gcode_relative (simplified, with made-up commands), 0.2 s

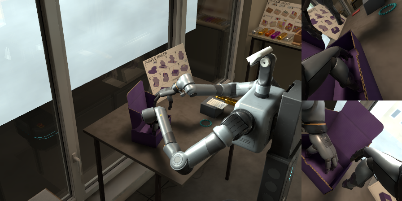R 609 29 134, 15 8 -99, 87 46 17, 76, tips 17 2 124, 27 89 125, 6 99 124, -17 91 121. L 581 136 16, 3 -2 -100, -42 91 -3, 96, tips 19 10 122, 28 -100 125, 6 -105 123, -17 -101 121. Camera -404 1477 1263, 51 -68 -53, -80 -60 0

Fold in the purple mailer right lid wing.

T1 G91 G1 X-34.8 Y3.6 Z6.6 A-2.3 B2.6 C6.6 S72.7
T1 M100 (index) -0.1 0.8 -1.1
T1 M100 (middle) 0.0 -2.4 0.6
T2 G91 G1 X-0.5 Y2.6 Z-0.1 A0.0 B0.0 C0.1 S78.9
T2 M100 (middle) 0.0 2.6 -0.1
